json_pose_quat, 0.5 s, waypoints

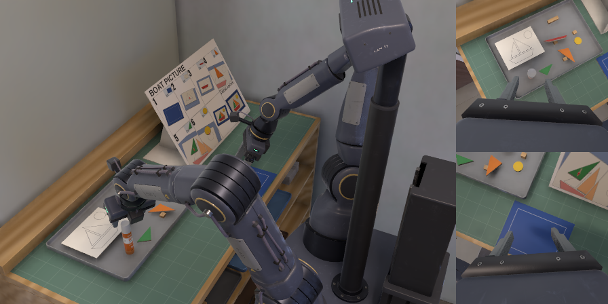R 388 -237 85, 40 20 -90, 46 -89 0, 80. L 506 150 153, 41 -26 -88, -54 -84 0, 55. Base. Camera -156 877 1053, 37 -71 -60, -89 -45 -1
{"right": {"position": [0.388, -0.237, 0.085], "rotation": [0.053, -0.946, -0.229, -0.222], "gripper": 0.080}, "left": {"position": [0.506, 0.150, 0.153], "rotation": [0.070, 0.929, -0.273, 0.239], "gripper": 0.055}, "base": [0.000, 0.000, 0.000]}

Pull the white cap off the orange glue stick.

{"right": {"position": [0.388, -0.238, 0.085]}, "left": {"position": [0.529, 0.136, 0.105], "rotation": [0.071, 0.929, -0.275, 0.238]}}
